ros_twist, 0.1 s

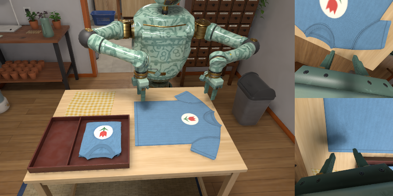R 480 -154 859, 0 0 -100, 97 26 0, 56. L 467 224 846, 0 1 -100, -97 -26 0, 56. Base. Camera 1326 -186 1479, -80 6 -60, 6 100 2

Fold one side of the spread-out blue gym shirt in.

right_twist: {linear: {x: -0.010, y: -0.044, z: -0.091}, angular: {x: -0.03, y: 0.03, z: -0.56}}
right_gripper: {position: 0.052}
left_twist: {linear: {x: 0.022, y: -0.033, z: -0.062}, angular: {x: 0.00, y: 0.00, z: -0.57}}
left_gripper: {position: 0.052}
cmd_vel: {linear: {x: 0.000, y: 0.000}, angular: {z: 0.00}}
